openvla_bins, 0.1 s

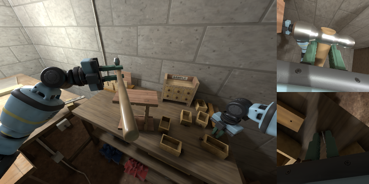R 441 239 523, 0 83 57, 33 53 -78, 13. L -70 -78 360, 97 -16 20, -2 -83 -55, 25. Base. Head -4 35. Camera 1331, 0 -82 -57

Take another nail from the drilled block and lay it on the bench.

125 129 127 128 128 128 30 128 128 128 128 128 128 0 128 128 128 128 128
